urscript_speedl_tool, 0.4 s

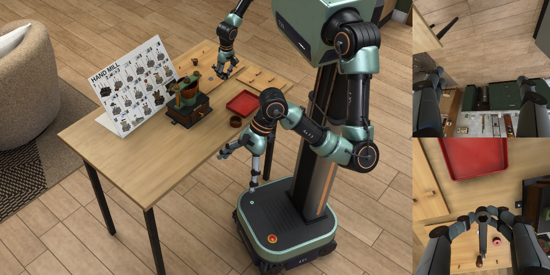R 66 1268 1600, -1 100 0, -77 -1 -64, 17, tips 0 -17 145, 12 17 146, -12 17 146. L 70 971 779, -38 89 -24, 52 0 -85, 126, tips 0 75 145, 12 -74 147, -12 -74 147. Base. Camera 1382, -2 73 69, 100 2 0

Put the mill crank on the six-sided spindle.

speedl(in_tool([0.027, 0.118, -0.095, -0.02, -0.02, 0.55]), a=5) # right
rq_move(251) # right
set_thumb([0.000, 0.000, 0.000]) # right
set_index([0.000, 0.000, 0.000]) # right
set_middle([0.000, 0.000, 0.000]) # right
speedl(in_tool([-0.002, -0.001, 0.002, 0.00, 0.00, 0.00]), a=5) # left
rq_move(0) # left
set_thumb([0.000, 0.000, 0.000]) # left
set_index([0.000, 0.000, 0.000]) # left
set_middle([0.000, 0.000, 0.000]) # left
set_base([0.000, 0.000, 0.000])
